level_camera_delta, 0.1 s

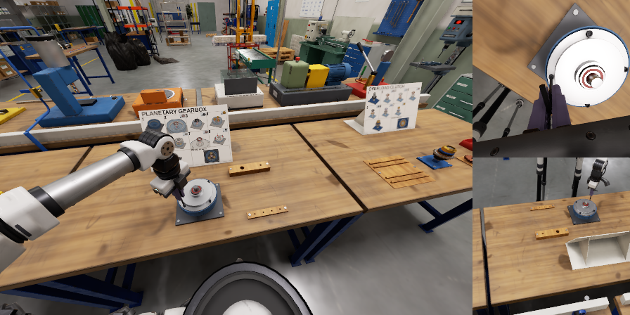R -194 464 309, 0 100 1, 45 -1 89, 5. Base. Camera 607, 0 68 73, 100 0 0

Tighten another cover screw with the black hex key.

R500501500499439500495 B500500500
